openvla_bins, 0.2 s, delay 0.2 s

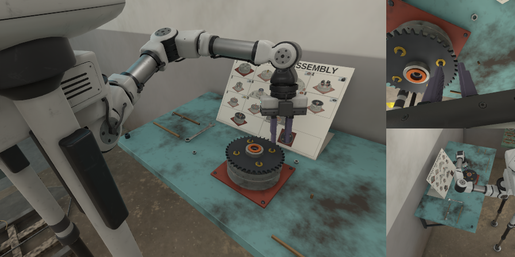R 248 27 599, 7 94 33, 98 -1 -18, 24. Base. Camera 500, -9 -83 -55

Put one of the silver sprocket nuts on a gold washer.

150 141 145 149 182 154 56 128 128 128
